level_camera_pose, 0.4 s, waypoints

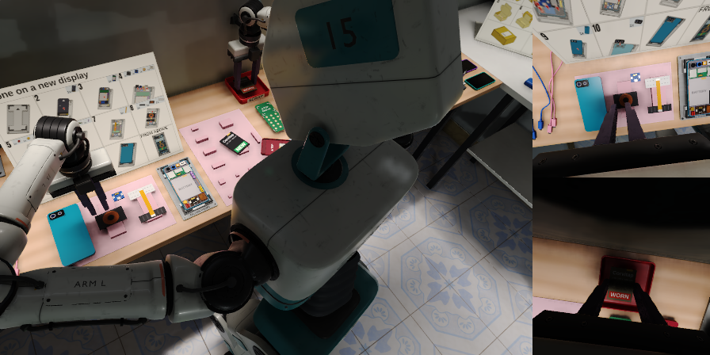R 22 809 986, 0 100 0, 85 0 53, 56. L -318 766 428, 0 100 0, 85 0 53, 18. Base. Camera 1665, 10 81 58, 99 -12 0
R505702496500600500585500553056 L420691357500600500585500553018 B500500500

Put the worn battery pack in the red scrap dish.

R505707496500600500584500554050
